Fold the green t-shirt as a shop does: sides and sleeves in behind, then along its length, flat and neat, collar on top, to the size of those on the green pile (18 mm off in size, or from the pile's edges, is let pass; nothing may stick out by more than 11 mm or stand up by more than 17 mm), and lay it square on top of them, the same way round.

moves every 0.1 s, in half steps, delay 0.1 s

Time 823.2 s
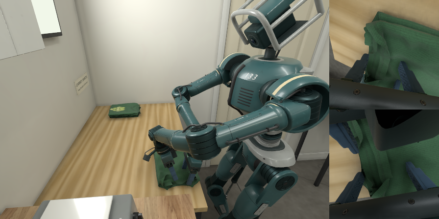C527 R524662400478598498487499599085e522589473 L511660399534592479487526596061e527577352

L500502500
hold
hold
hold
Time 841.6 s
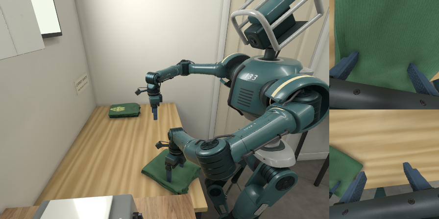C527 R485619470500600500483500599075e532566530 L513663405500600500558500582099e532580337

L510506492498480498500
L510504492498480500500
L510504492500480500500
L512504494500480498500
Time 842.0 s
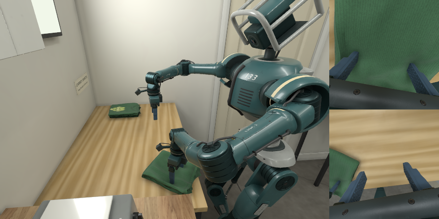C527 R485619470500600500483500599075e532566530 L514663404500600500546500589099e533581336

L512506494500480498500
L512506494500480498500
L514504494500480500500
L516504493500480500500
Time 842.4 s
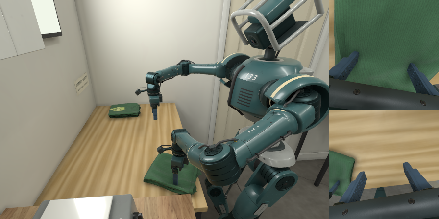C527 R485619470500600500483500599075e532566530 L516663403500600500533500595099e534581334

L516504495500480498500
L516504495500480498500
L518506495500480498500
L518504495500480498500
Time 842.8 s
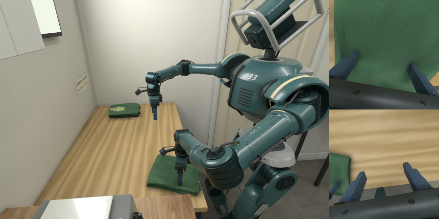C527 R485619470500600500483500599075e532566530 L519663402500600500519500598099e536582332

L518504495498482498500
L518506495500482498500
L518506495500482500500
L518504495500484500500
